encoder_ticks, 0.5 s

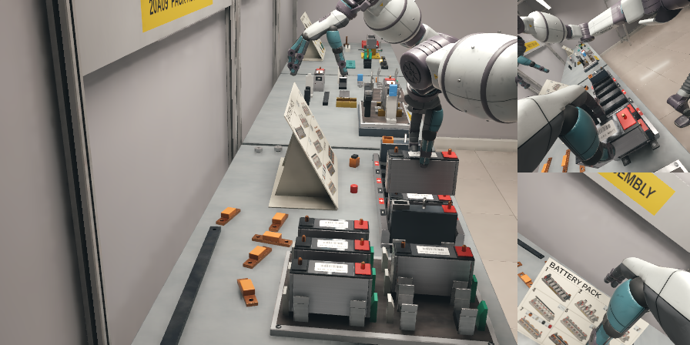R joints 117 55 -58 102 -112 92 -140, 782 -311 333, 0 0 -100, 100 0 0, 119, tips 21 -14 152, 30 130 154, 6 130 155. L joints 147 58 -106 121 128 -59 -39, 553 117 230, 0 1 -100, 7 100 1, 46, tips 22 -23 153, 30 -89 155, 6 -90 155. Torso joints 397. Base. Camera 813 1405 660, 8 -93 -35, -100 -8 0
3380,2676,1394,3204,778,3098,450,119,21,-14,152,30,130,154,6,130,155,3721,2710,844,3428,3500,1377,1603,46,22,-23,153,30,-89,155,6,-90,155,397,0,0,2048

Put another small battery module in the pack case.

3379,2678,1394,3207,778,3097,451,119,21,-13,152,30,130,154,6,130,155,3712,2503,824,3433,3422,1541,1779,31,24,-56,145,29,-69,150,6,-77,151,398,0,0,2048
